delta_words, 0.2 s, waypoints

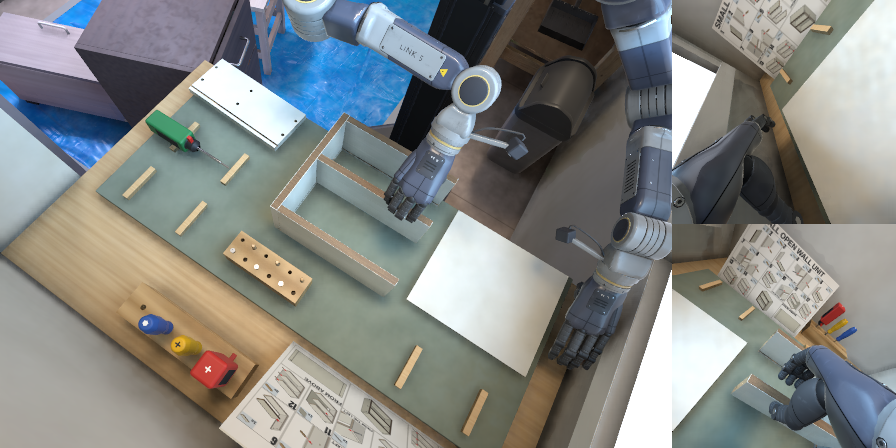R 198 665 296, 0 100 0, -54 0 -84, 33, tips 15 23 124, 21 71 125, 4 71 125, -13 72 121, -28 74 109. L 529 775 90, 22 96 -15, 53 1 85, 96, tips 15 36 106, 21 -130 107, 4 -131 109, -13 -131 105, -31 -126 82. Base. Camera 840, 7 93 35, 100 -7 0

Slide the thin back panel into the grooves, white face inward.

R right 1 up 1 open 1t500500500i500500500m500500500r500500500l500500500 L right 2 up 2 tipaway 0t500500500i500500500m500500500r500500500l500500501 B500500500
